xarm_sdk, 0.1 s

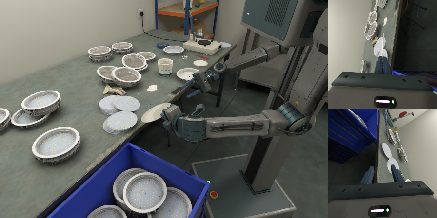R 327 -204 866, 91 21 -37, 42 -35 84, 50. L 489 31 911, 28 -88 -39, -38 27 -89, 1. Camera 607 657 1412, -15 -79 -59, -98 19 -1
right.set_servo_cartesian([326.6, -204.4, 866.4, 113.6, -23.8, 93.2])
right.set_gripper_position(385)
left.set_servo_cartesian([488.9, 30.7, 911.4, -113.7, -14.7, -155.8])
left.set_gripper_position(11)

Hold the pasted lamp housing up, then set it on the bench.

right.set_servo_cartesian([293.0, -238.0, 853.0, 115.1, -22.0, 80.6])
left.set_servo_cartesian([494.2, 32.4, 920.9, -116.8, -10.9, -158.0])
left.set_gripper_position(3)
